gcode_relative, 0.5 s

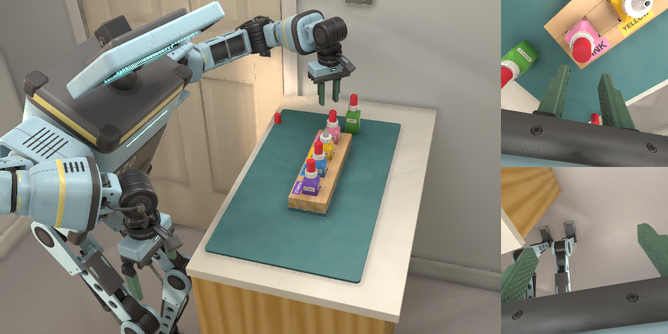R 385 -314 195, 0 0 -100, 0 -100 0, 110. L 463 461 189, 0 0 -100, -69 -73 0, 33. Base. Camera 982 -934 1074, -40 69 -60, 89 45 -6

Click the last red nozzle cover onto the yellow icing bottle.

T2 G91 G1 X-80.4 Y33.6 Z-20.1 A0.0 B-0.2 C12.4 S32.7
